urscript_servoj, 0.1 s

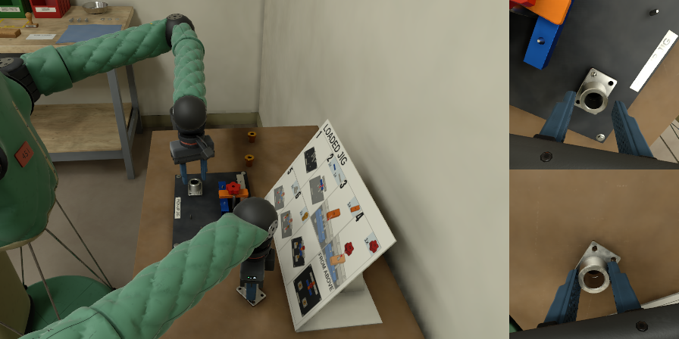R joints 119 71 -123 116 -85 81 58, 661 -443 28, 0 0 -100, 26 96 0, 33. L joints 99 24 -95 120 96 -85 15, 575 -75 64, 0 0 -100, -99 -17 0, 44. Torso joints 537. Camera 518 -959 764, 20 77 -61, 97 -22 4
servoj([2.0731, 1.2373, -2.1483, 2.0292, -1.4832, 1.4059, 1.0070]) # right
rq_move(178) # right
servoj([1.7346, 0.4154, -1.6529, 2.0895, 1.6836, -1.4830, 0.2628]) # left
rq_move(153) # left
set_torso([0.537])

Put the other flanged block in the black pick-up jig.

servoj([2.1140, 1.2326, -2.1688, 2.0297, -1.4615, 1.4162, 1.0134]) # right
rq_move(255) # right
servoj([1.7504, 0.4184, -1.6480, 2.0881, 1.7028, -1.4873, 0.2576]) # left
rq_move(139) # left
